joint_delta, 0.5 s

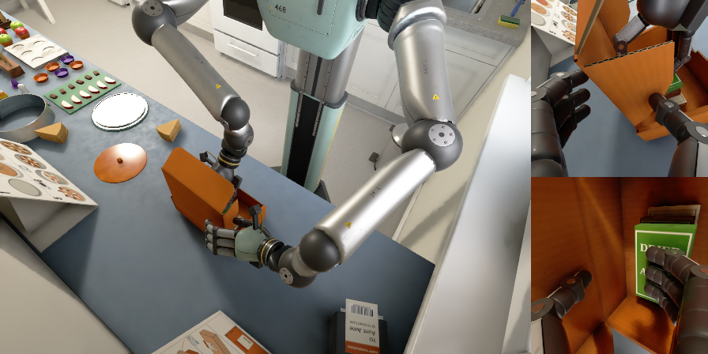R joints 81 2 -112 89 -67 -43 -1, 567 29 947, 56 -4 -83, -83 3 -56, 60, tips 0 -41 145, 23 37 146, 0 36 146, -23 36 146. L joints 68 39 -86 59 -50 51 86, 614 132 1020, -5 -90 -44, -87 26 -43, 66, tips 0 42 145, 23 -42 147, 0 -41 147, -23 -42 147. Torso joints 878. Base. Camera 818 382 1672, -48 -32 -81, -59 81 3

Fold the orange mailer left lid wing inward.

R495497494493509494497517t500495500i500512501m500512501r500514501 L524461465511576489342501t500501500i500500500m500500500 B500500500
